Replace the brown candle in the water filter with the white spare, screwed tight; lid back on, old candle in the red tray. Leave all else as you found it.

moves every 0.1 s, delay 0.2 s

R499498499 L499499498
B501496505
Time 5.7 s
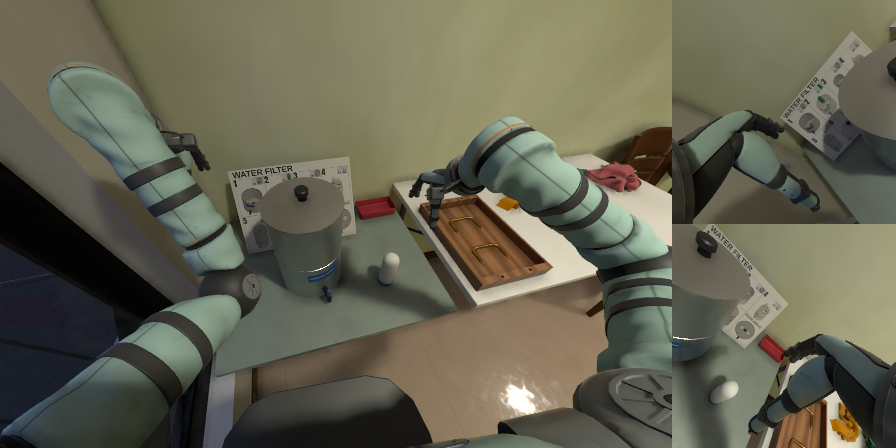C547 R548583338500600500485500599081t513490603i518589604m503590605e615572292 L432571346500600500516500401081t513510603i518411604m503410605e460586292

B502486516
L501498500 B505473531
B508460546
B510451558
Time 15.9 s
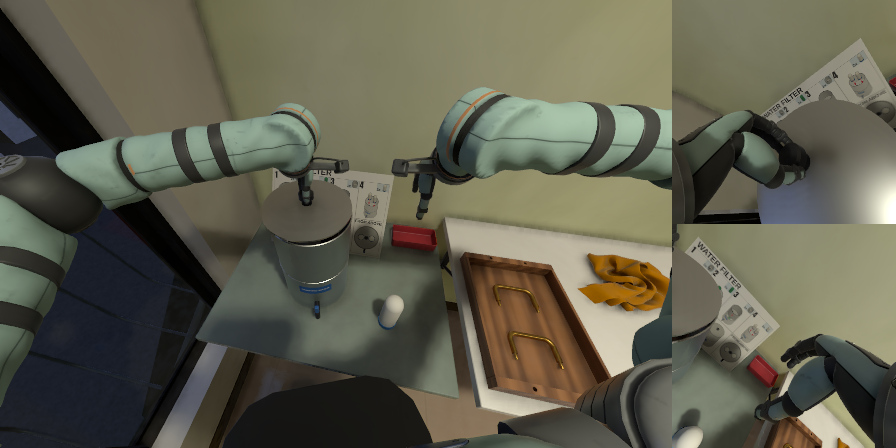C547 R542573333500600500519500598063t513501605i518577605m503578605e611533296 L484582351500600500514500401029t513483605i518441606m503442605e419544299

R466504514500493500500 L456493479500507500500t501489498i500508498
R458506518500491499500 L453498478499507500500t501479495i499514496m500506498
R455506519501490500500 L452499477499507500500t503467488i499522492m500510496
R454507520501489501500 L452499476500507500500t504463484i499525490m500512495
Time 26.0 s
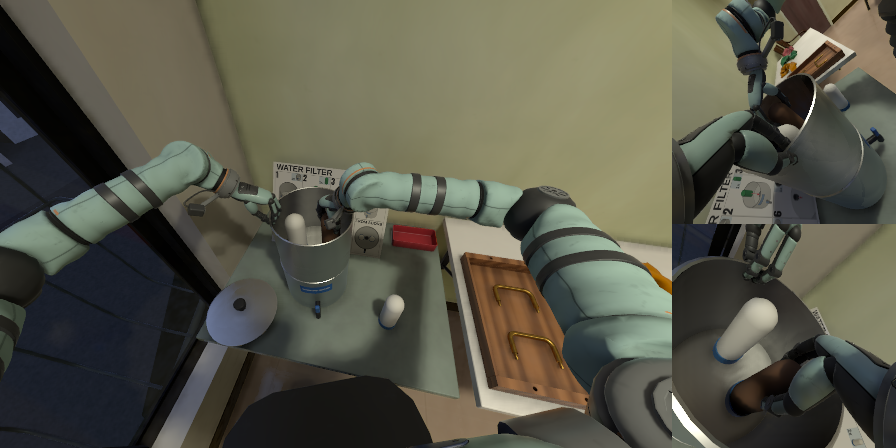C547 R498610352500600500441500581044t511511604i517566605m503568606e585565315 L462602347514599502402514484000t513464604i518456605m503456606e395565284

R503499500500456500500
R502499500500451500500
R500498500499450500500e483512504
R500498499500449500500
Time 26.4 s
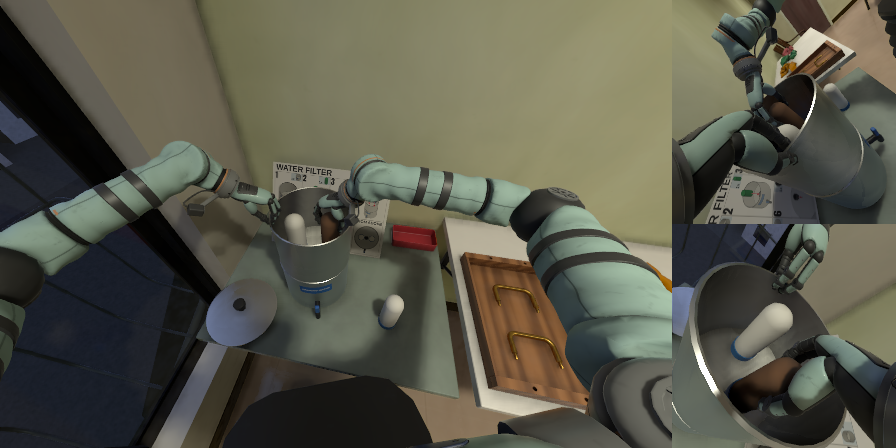C547 R499611352501600500412501547049t513508604i519570605m503570606e587565314 L462602347514599502402514484000t513465604i518456605m503456605e394565284

R500498498500449501500
R500497498500450501500i500497500m500499500
R499497498500450500500
R499498498500450499500
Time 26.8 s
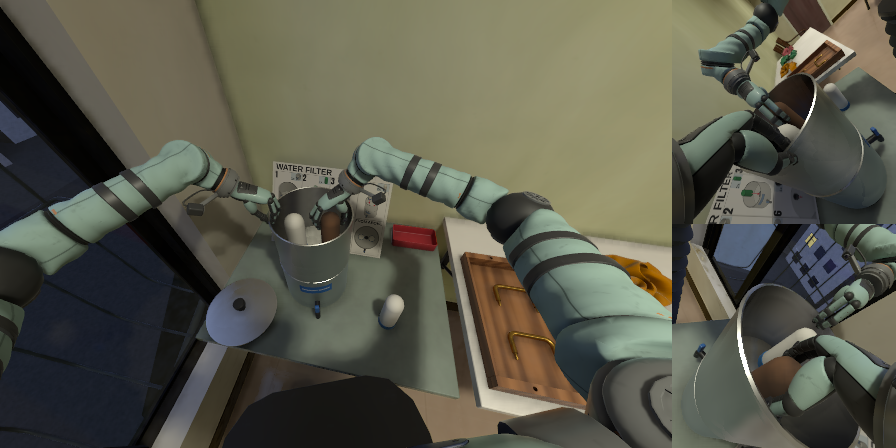C547 R499610352500600500404500473049t513508604i519570605m504570606e577569316 L462602347514599502402514484000t513465604i518456605m503456605e394565283

R500498498500454500500t499496500i499503500m500504500
R500498499501467500500i499505500m500505500
R500498498501483499500i498506500
R501498498501500499500t500499500i499503500
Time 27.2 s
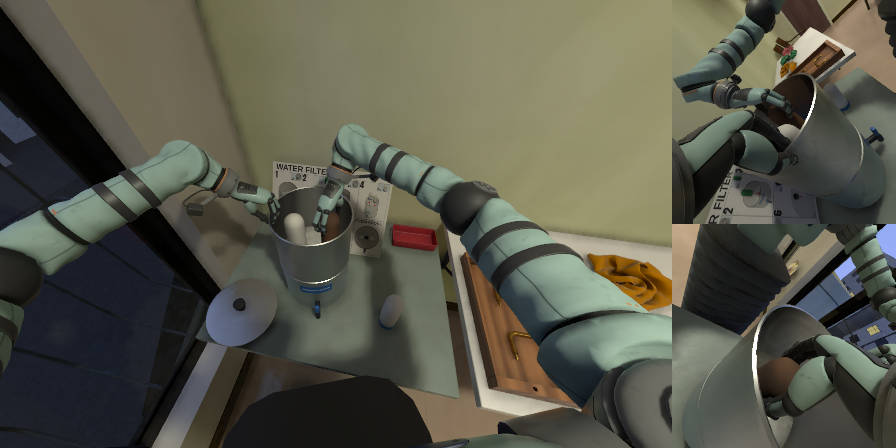C547 R499610352499600499447499415050t513506604i519569605m504570606e557566319 L462602347514599502402514484000t513465604i518456605m503456605e394565283

R502499498501515499500
R502499498500534499500
R502498499500547500500t500501500
R502498499500552500500 Lt505461472i498527482m501518489
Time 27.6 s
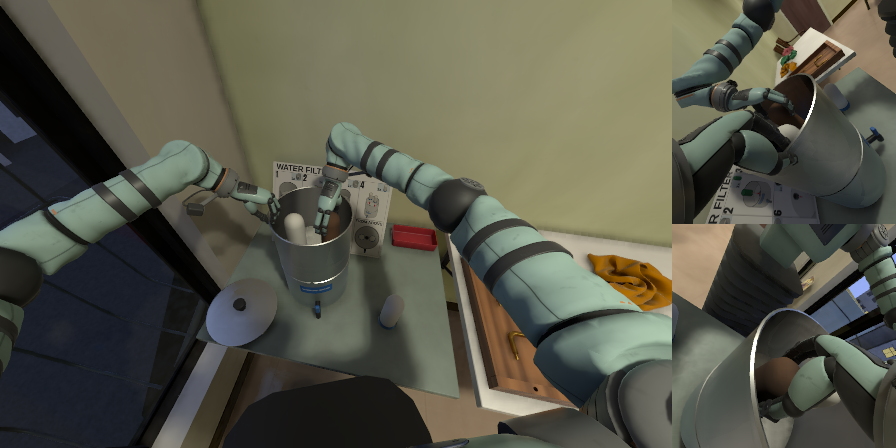C547 R499610352500600500450500413057t512504604i518574605m504574606e555565319 L462602347514599502402514484000t513465604i518456605m503456605e395565283

R502498499500553501500e548503491
R502499499501553501500
R501499499501552501500
R500498498500552501500
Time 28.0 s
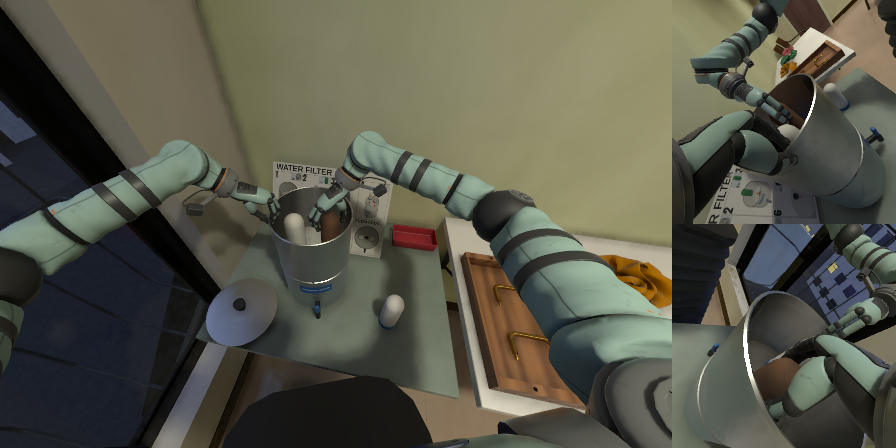C547 R499610352501600500405501470057t512505604i518574605m504574606e576569317 L462602347514599502402514484000t513465604i517456605m504456605e394565283

R500498498500552501500
R500499498500552501500
R499498499500553501500e489498505
R499498499501553501500 Le501497502
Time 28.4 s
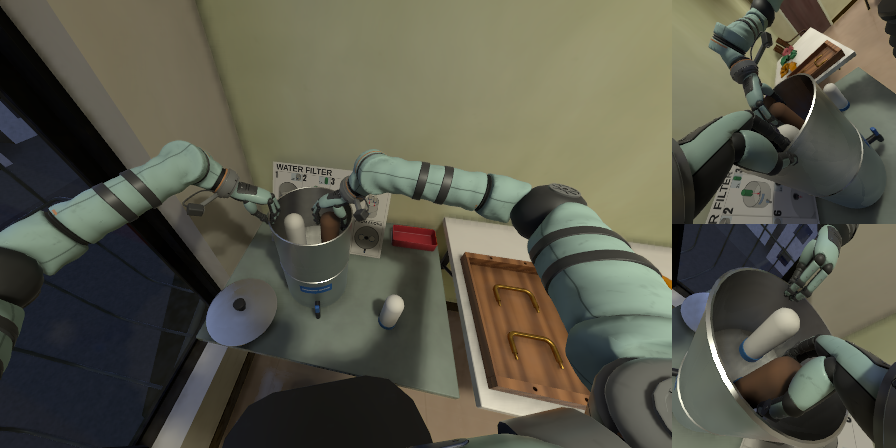C547 R499610352501600500412501547057t512505604i518574605m504574606e587563314 L462602347514599502402514484000t513465604i517456605m504456605e394565284

R499498499501552500500
R499498500500553500500
R500498500500549499500t500504500i500497500m500496499
R501498499501534499500t500505500i500496500m500495499
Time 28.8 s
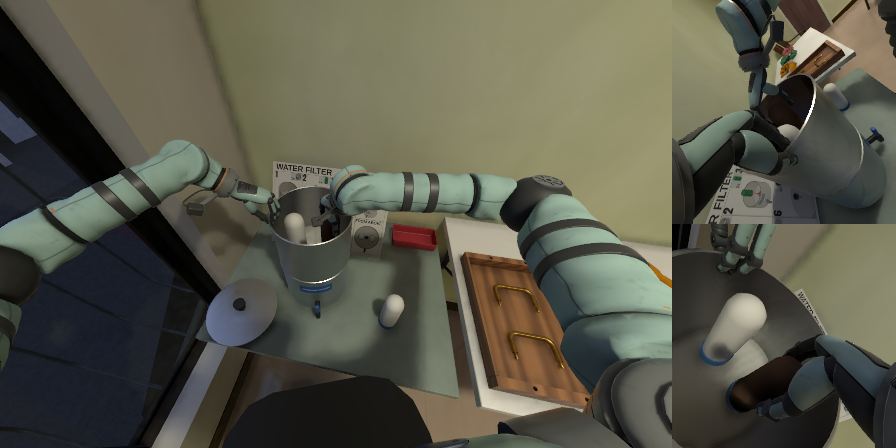C547 R499610352500600499471500596057t512505604i518574605m504574606e580561317 L462602347514599502402514484000t513465604i517456605m504456605e394564284

R502498499501518499500t500505500i500496500m500495500
R502499498500501499500t500506500i500497500m500498500
R502498498500484500500t501521497i500487499m500494499
R502498498499466500500t503534491i499477496m500489497
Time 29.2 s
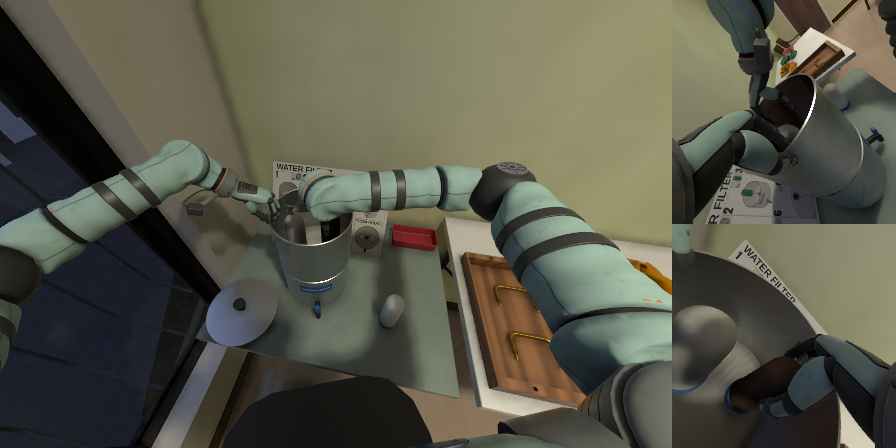C547 R499610353500600500523500597050t513509604i518571605m504571605e568558320 L462602347514599502402514484000t513465604i517456605m504456606e394564284

R501499498499453500500t502534490m500488497
R501499499500448500500t501530492m500487498
R501498499500447500500t500521496i500483498m501491499
R501499499500447501500t499515498i500488499m501493500
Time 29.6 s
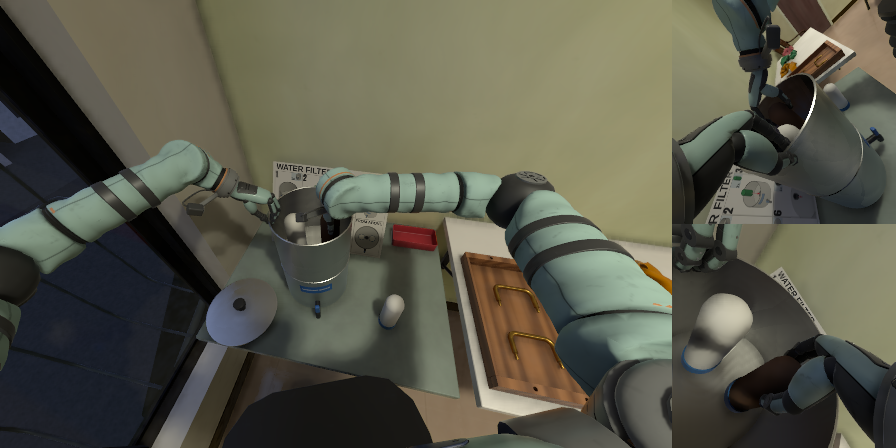C547 R499610352500600499479501598045t514512604i517570605m503570605e578562318 L462602347514599502402514484000t513465604i517456605m504456606e394564284

R501499499500447501500t499511498i500491499m501495499
R500499500500448501500t499508499i500494499m501496499
R500499500500448501500t499506500i500495500
R500498500500447500500t499505500i500497500m500498500
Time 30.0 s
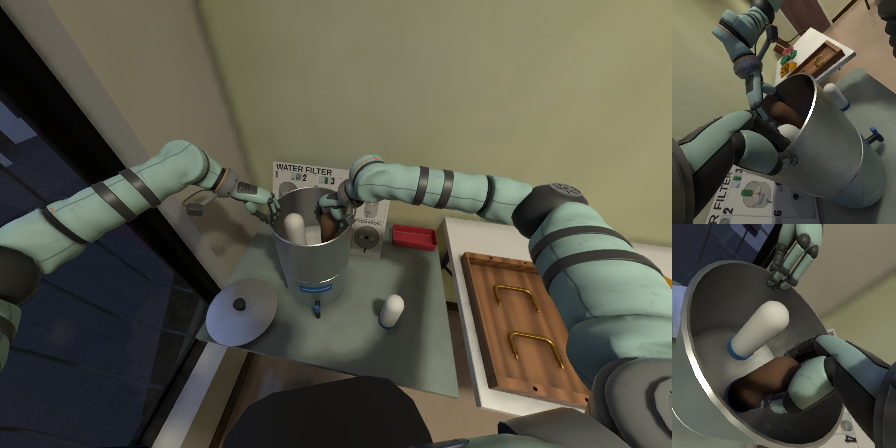C547 R499610352501600500415501553046t513511605i517570605m503570605e587564314 L462602347514599502402514484000t513465604i517456605m504456606e394564284

R500498499500447500500t499505500m500498500
R499498498500447500500t499508499i500495500m500497500
R499499498500447500500t499513498i500492499m501495499
R499499498500447500500t499517497i500490499m501495499
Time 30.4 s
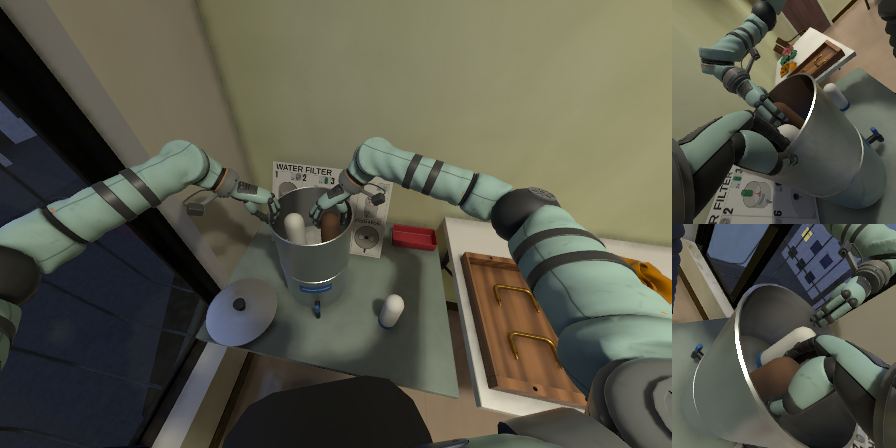C547 R499610353501600500403501477048t513509605i517570605m503569605e579567316 L462602347514599502402514484000t513465604i517456605m504456606e394564284

R499498498500452500500t499511499i500494500m500497500
R499498498500466499500t500503500i500499500m499500500 L500498499
R500498498501482499500t500499500i500502500m499501500
R501498498501499499500t499498500i500502500m500502500
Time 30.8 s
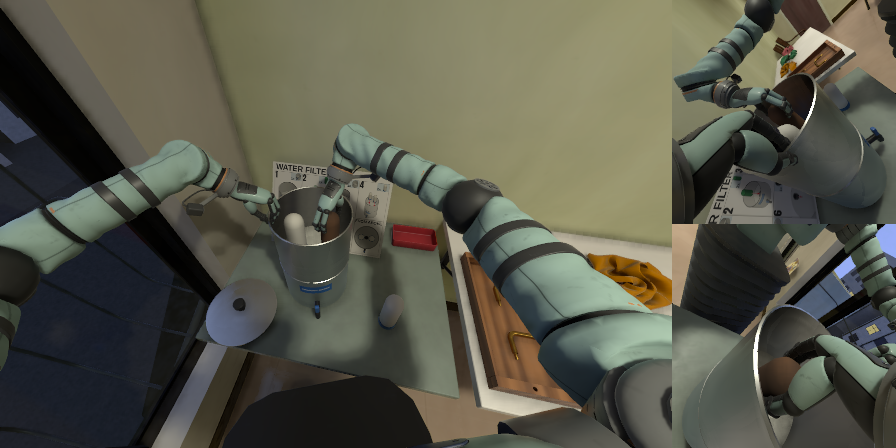C547 R499610352499600499446499416047t513509604i518568605m504568605e557565319 L461602347513599502402514484000t513465604i517456605m504456606e394564283

R501499498501515499500t499498500i500503500m500503500e512509499
R502499498500533499500t499498500i500503500m500504500
R503499499500547500500t499498500i500503500
R503499499500552500500
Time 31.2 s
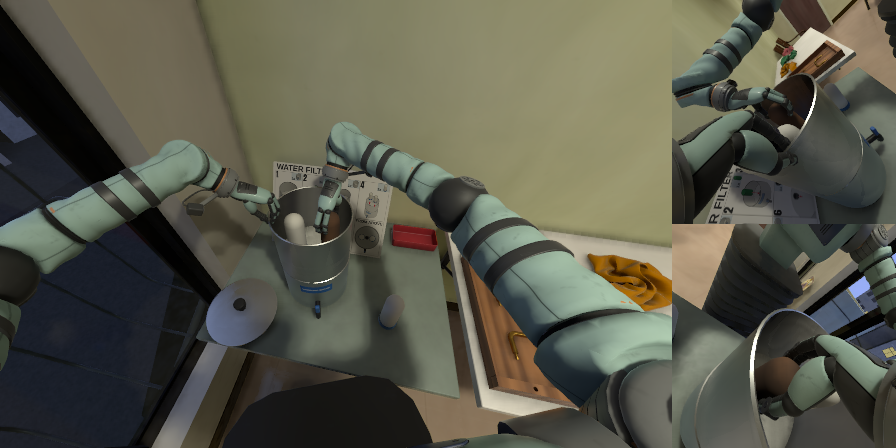C547 R499610352500600500450500413052t513506604i518571605m503570605e555565319 L462602347514599502402514484000t513465604i517456605m504456606e394564283

R502498499500553500500t500499500m500501500
R501498499500553500500i500501500
R500499499501553501500
R500499498501552501500
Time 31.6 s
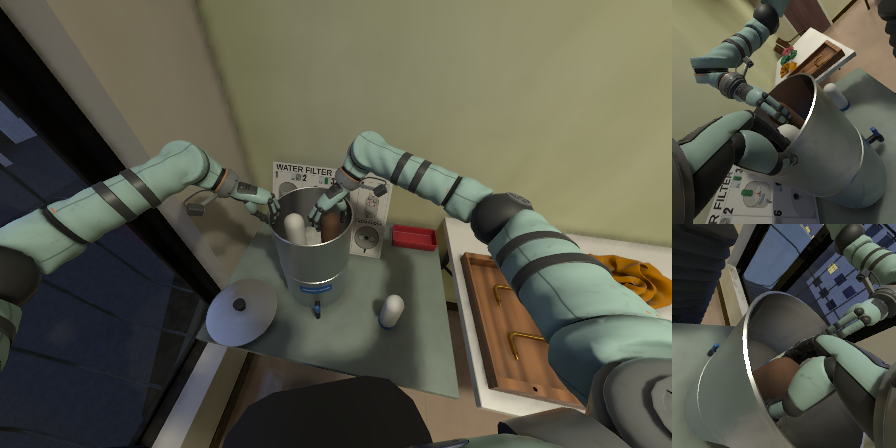C547 R499610352501600500405501470056t513504604i518573605m503573605e576570316 L462602347514599502402514484000t513465604i517456605m504456606e394564283

R500498498500551501500
R500498498500552501500e501494501
R500499499500553500500
R499498499500553500500
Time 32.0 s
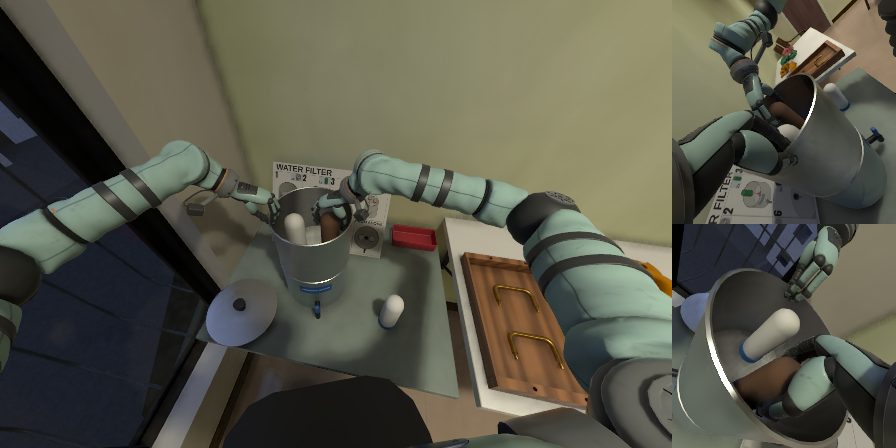C547 R499610352501600500412501547057t513504604i518574605m503573605e587566314 L462602347514599502402514484000t513465604i517456605m504456606e394564284

R499498500501553500500
R499498500501553500500
R500498499501548499500t500504500i500497500m501496500
R501498499501534499500t500505500i500495500m501495500
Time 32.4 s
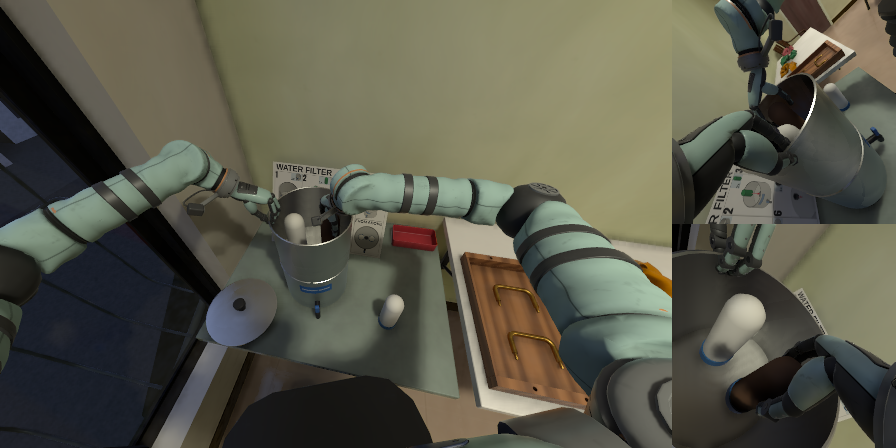C547 R499610352499600499472501596057t513504604i518574605m503573605e580565317 L462602348514599502402514484000t513465604i517456605m504456606e394564284

R502498499500520499500t500505500
R502498499500509499500t500506500i500497500m500498500
Rt501521497i500488499m500494499
Rt503534492i499479497m500490498
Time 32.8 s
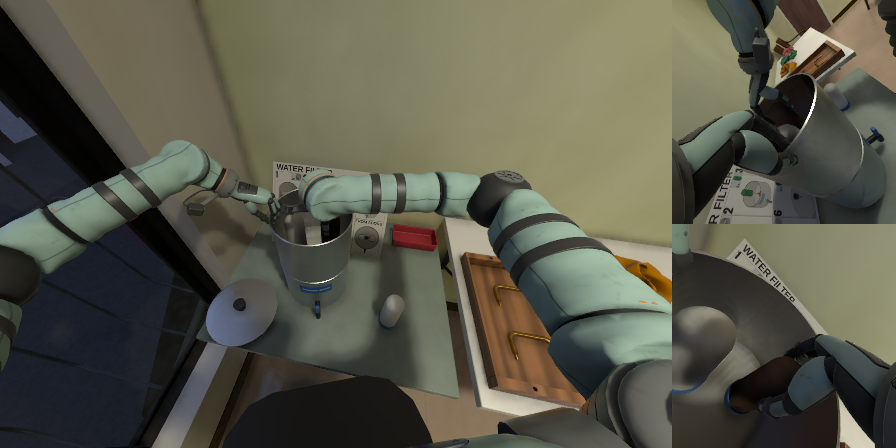C547 R499610353499600500524500597050t513508604i518570605m504570605e568561320 L462602347514599502402514484000t513465604i517456605m504456606e394564284

Ri499479496m500489497
R501498499500498500500t502527494i499481497m500489498
R501498499500492500500t501519497i499486498m500492499
R501499498500482500500t500513498i499491499m500494499
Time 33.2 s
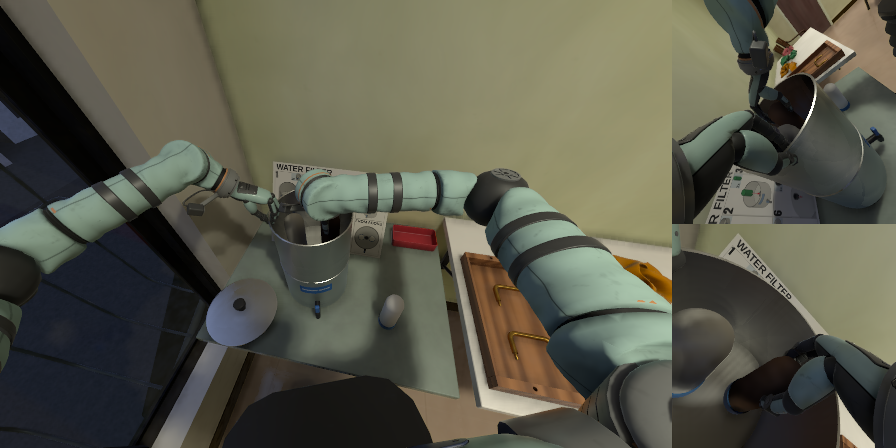C547 R499610353500600500526500596045t513511605i518569605m504569605e567561320 L462602347514599502402514484000t513465604i517456605m504456606e394564284

R501499498499466500500t499509499i499493500m500496500
R501499498499453500500t499506500i500495500
R502499499500448500500t499505500i500496500m501497500 Lt506462473m501518488
R502499499501447501500t499504500
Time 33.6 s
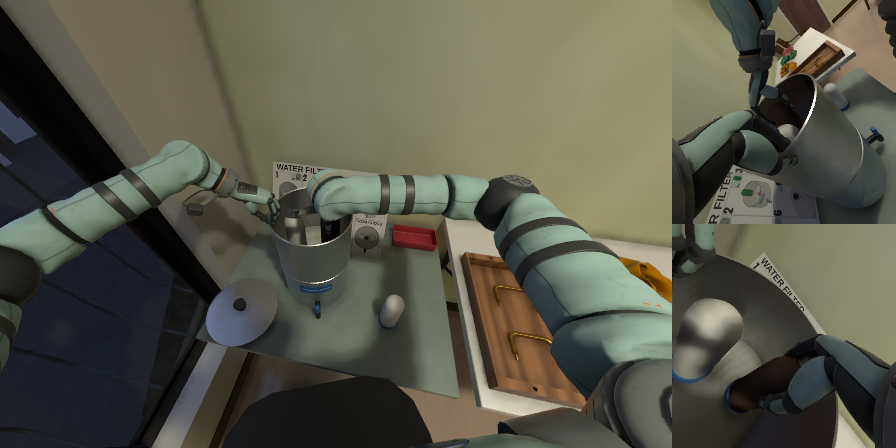C547 R499610352500600499497501600046t514511605i517569605m503569605e574564318 L462602347514599502402514484000t513465604i517456605m504456606e394564284

R501499499500447501500t499505499
R501499499500447500500t499510499i500493499m500496499
R500499500500448501500t499513498i500491499m500495499
R500499500499448501500
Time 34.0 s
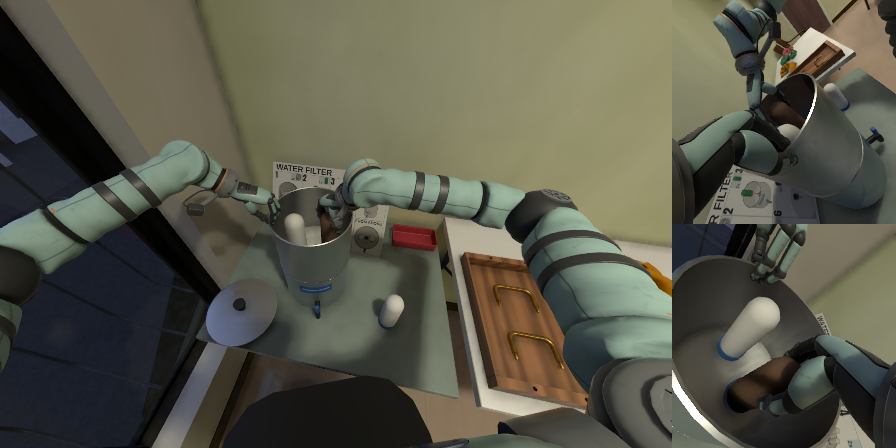C547 R499610352501600500427501569047t513509605i518569606m503569605e586566314 L462602347514599502402514484000t513465604i517456605m503456606e394564284

R500498499499448500500t498510499i500494500
R500498499500447500500t498507500i500495500m501497500
R500499499500447501500t498506500i500496500
R499498498500447500500t498505500i500497500m501498500
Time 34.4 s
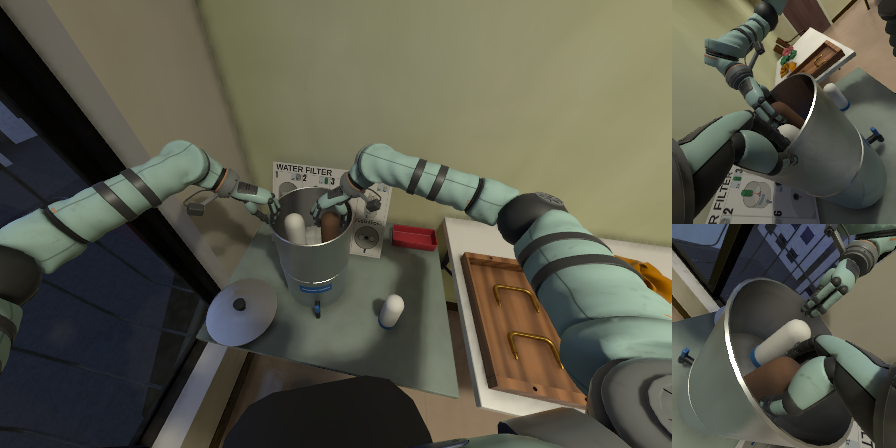C547 R499610353501600500400501497046t513510604i518569605m503569605e582568315 L462602348514599502402514484000t513465604i517456605m503456605e394564284

R499498498500447500500
R500499498500452500500t499504500i500498500
R500498498500466499500t500501500i500499500m500499500
R500498498501482499500t501500500i500501500m500501500
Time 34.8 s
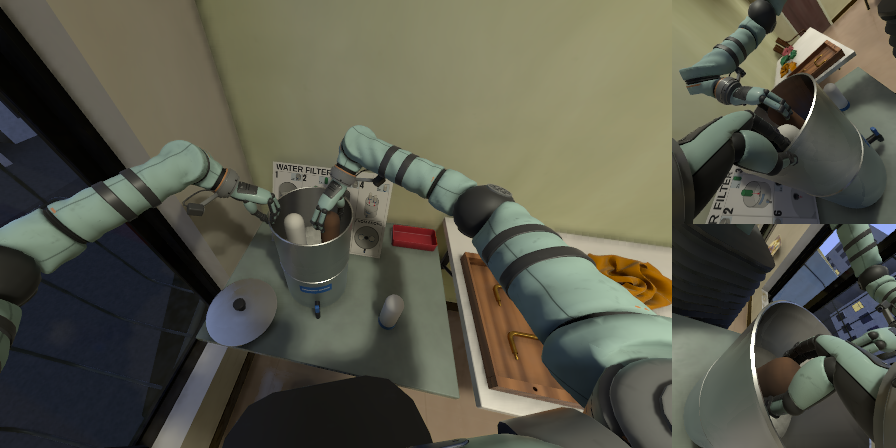C547 R499610353499600500433499426048t513509605i518569606m504569605e562567319 L462602347513599502402514484000t513465604i517456605m503456605e394564284

R501499498501499499500t500499500i500502500m500502500
R501499498500516499500t499499500i500503500m500503500
R501499498500534499500t499498500i500503500m500504500
R502498499500547500500t500497500i500503500m500504500
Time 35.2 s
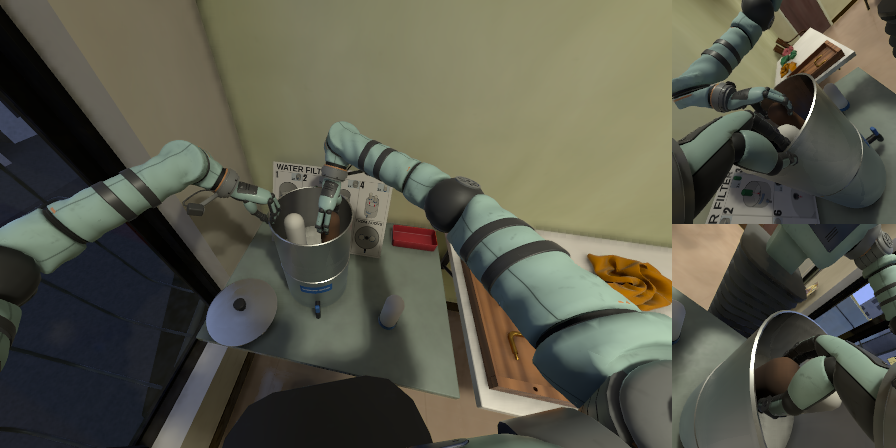C547 R499610353500600500458500409050t514507605i518570606m504569605e553564319 L462602347514599502402514484000t513465604i517456605m503456605e395564284

R503498499500552501500
R503498499500553501500t500499500
R502499499500553500500
R501499499500552500500
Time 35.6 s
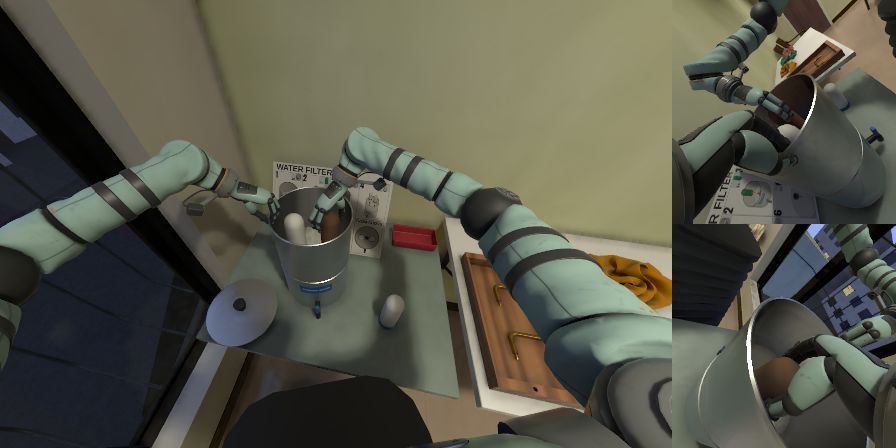C547 R499610352501600500412501452057t513504605i518573606m504574605e571569317 L462602347514599502402514484000t513465604i517456605m503456605e394564283

R500499498501552501500
R500498498501552501500
R499498498500552501500
R499498499500552501500
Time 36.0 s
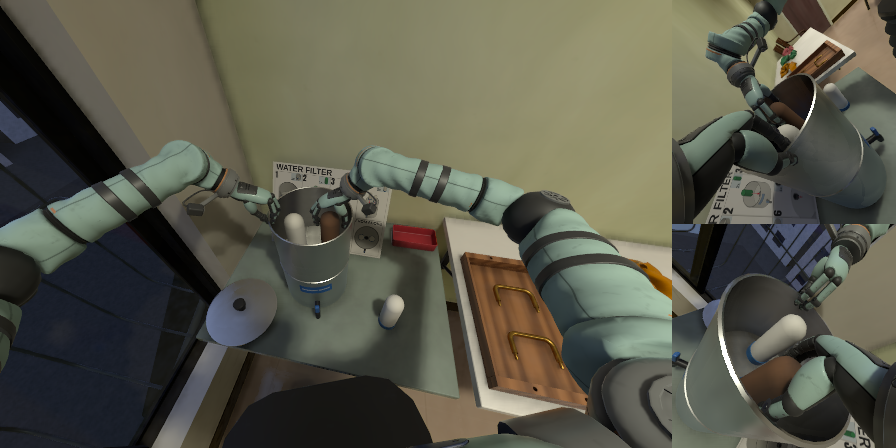C547 R499610353501600500404501529057t513504605i518573606m504574605e586566314 L462602347514599502402514484000t513465604i517456605m503456605e394564284

R499498499500553501500
R499498499501553500500
R500498500501553499500
R500498500501548499500t500503500i500497500m500496500
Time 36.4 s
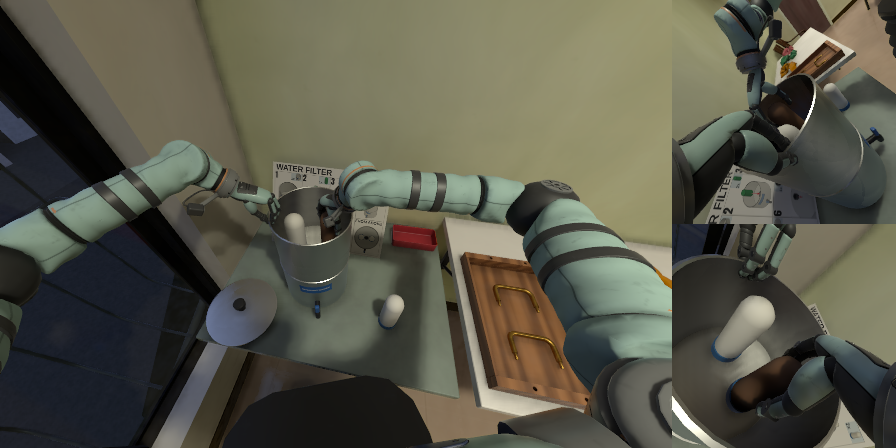C547 R499610352500600499453501588057t513504605i518573606m504574605e583563316 L462602348514599502402514484000t513465604i517456605m503456605e394564284

R501498499501534499500t500504500i500496500m500495500
R502498499500518499500m500495500
R502498498500501500500t500504500i499501500m500501500
R502499498500485500500t500505500i499497500m500498500
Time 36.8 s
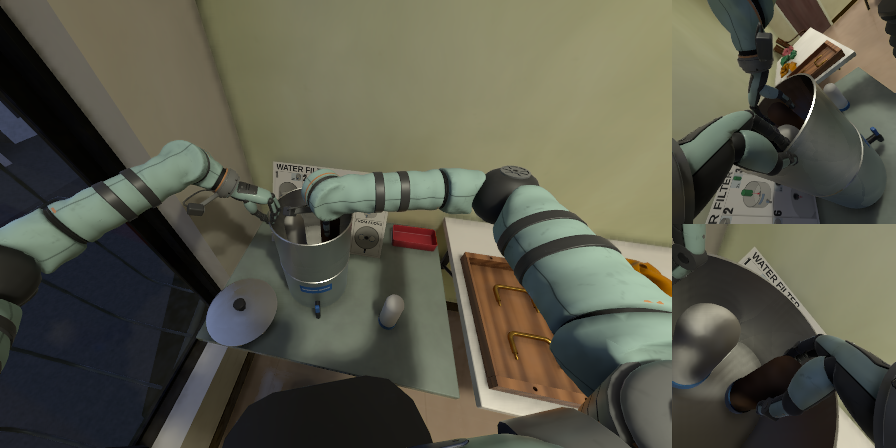C547 R499610353500600500518500598053t513506605i518572606m504572606e569559320 L462602347514599502402514484000t513465604i517456605m503456605e394564284

R502499498499467500500t501521497i499486498m500492498
R501498499499453500500t503536490i499474495m500486497
R501498499500448500500t503542485i499470493m500484496
R501498499501447500500t502534489i500476495m500488497
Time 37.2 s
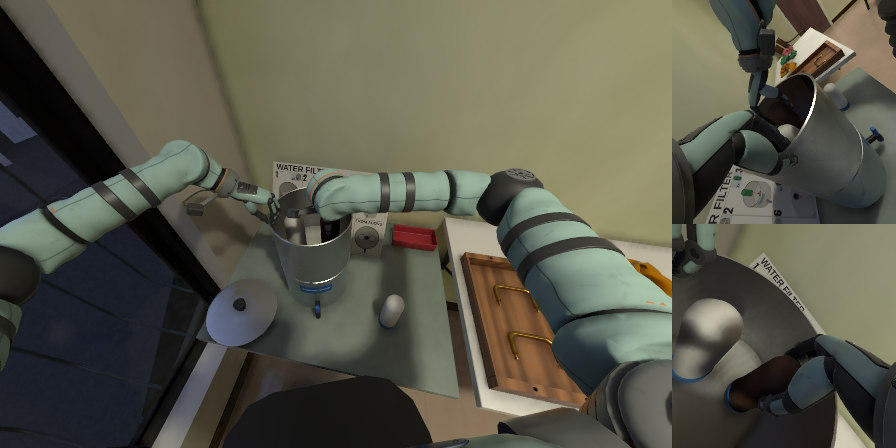C547 R499610352500600499498501600047t514511605i518571605m504570605e574561319 L462602347514599502402514484000t513465604i517456605m503456605e394564284

R501498499500447501500t501529492i500478496m501487498
R501498499500447501500t499521496i501483498m501490499
R500498499500448501500t499513498i500489499m501493499
R500498500500448501500t498509498i500492499m501494499
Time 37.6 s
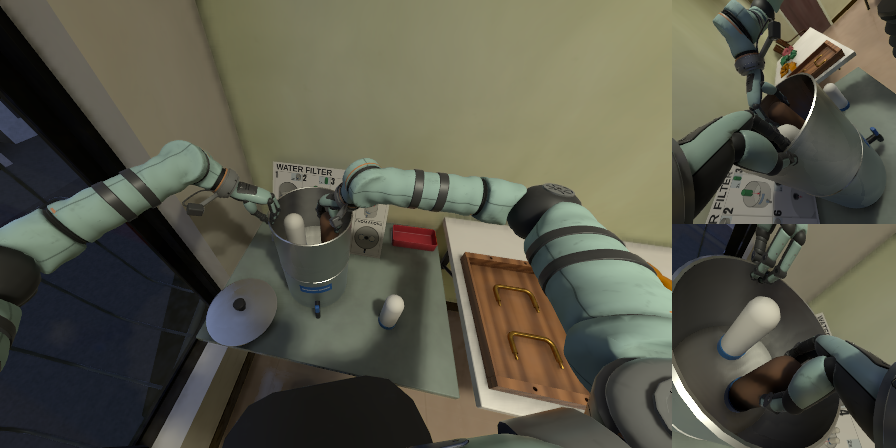C547 R499610352501600499427501569045t514512605i517570605m503569605e586564314 L461602347514599502402514484000t513465604i517456605m503456605e394564284

R500498500500447500500t498507499i500494500m501495499
R500498499500447500500t498505500i500496500m500497500
R500498498500447501500t498504500i500497500
R500498498500447500500t499504500
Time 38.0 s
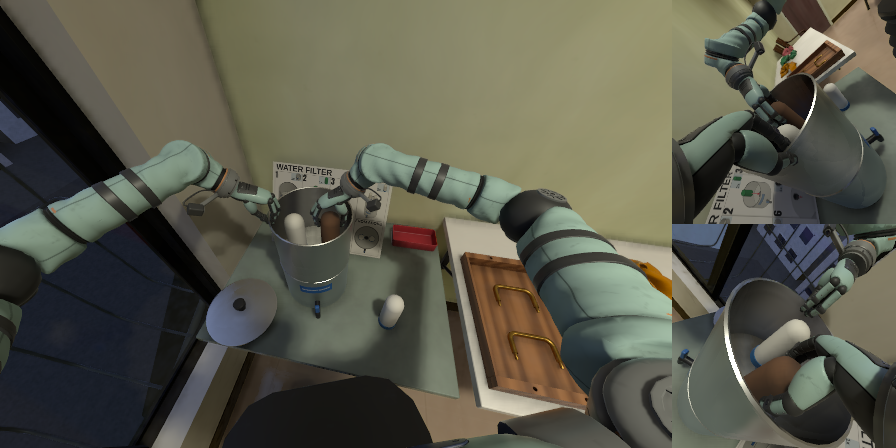C547 R499610353501600500400501497047t513510604i518569605m504569605e582567315 L462602347514599502402514484000t513465604i517456605m503456605e394564284

R500498498501447500500t499507500 Lt505462474i498526483
R500498498501452500500t500505500m500498500
R500498498501465499500t500502500i500499500m501500500
R500498498501482499500t500499500i500501500m500501500
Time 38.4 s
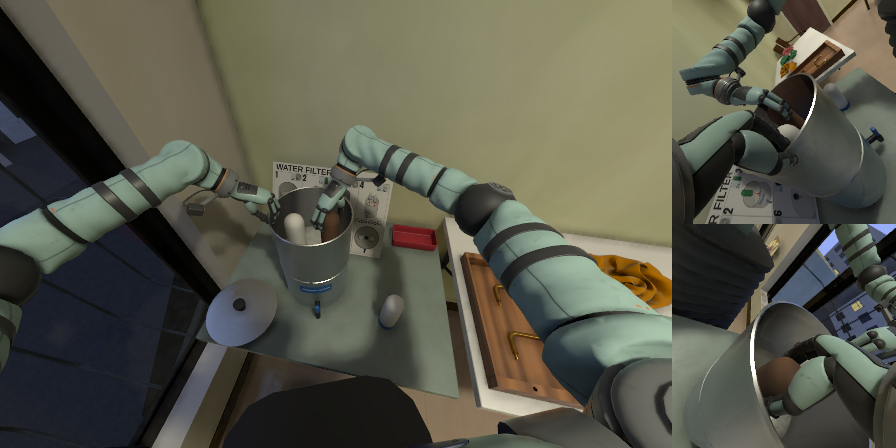C547 R499610353499600500432499426048t513508605i518569605m503568606e563566319 L462602347514599502402514484000t513465604i517456605m503456605e394564283

R501498498500499499500t499499500i500502500m500502500
R501498498500515499500t499498500i500503500m500503500
R501499498501534499500t499498500i500503500m500504500
R502499498501547499500t499497500i500503500m500504500
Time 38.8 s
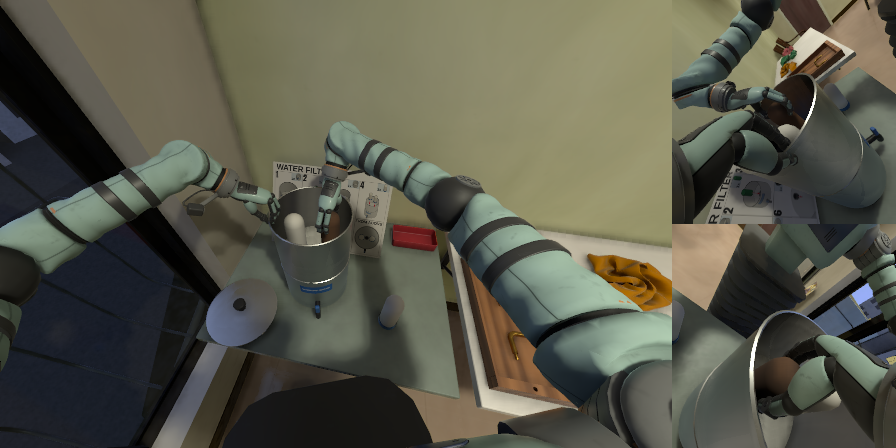C547 R499610353499600499457499410050t514507605i518570605m503569606e553564319 L462602347514599502402514484000t513465604i518456605m503456605e394564283

R503499499500552500500
R503499499500553501500t500499500
R502498499500553501500i500501500e542496491
R501498499500552501500t500501500
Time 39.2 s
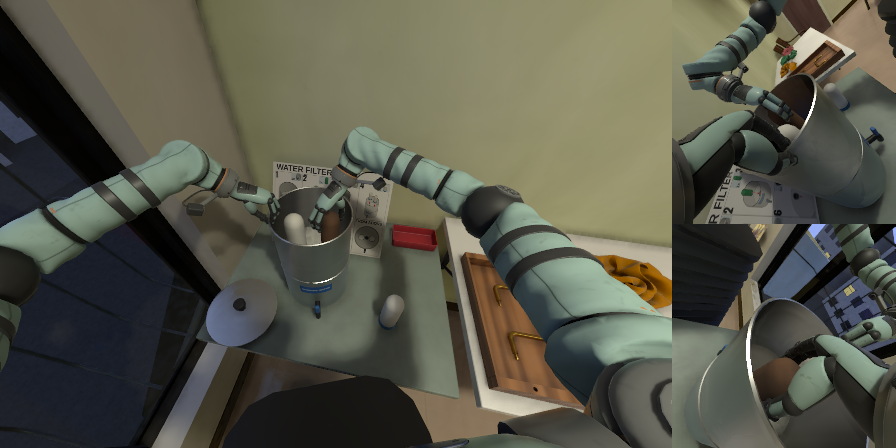C547 R499610352501600500412501452057t513504605i518573605m503574606e571568318 L462602347514599502402514484000t513465604i518456605m503456605e394564283

R500498499501552501500
R500498498501552501500
R499498498500552501500
R499499498500552501500
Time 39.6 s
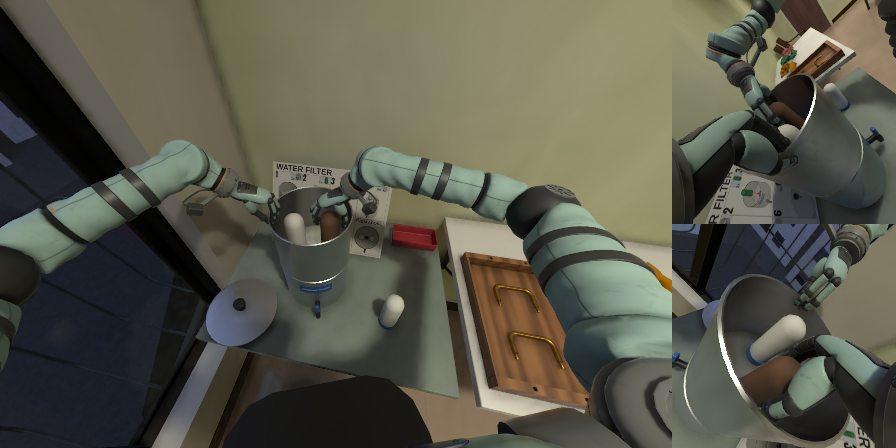C547 R499610353501600500404501529057t513504605i518574605m503574606e586563315 L462602347514599502402514484000t513465604i518456605m503456605e394564284

R499498499500553500500
R500498500500553500500
R500498499501553500500
R500498499501548499500t500502500i500496500m500496500
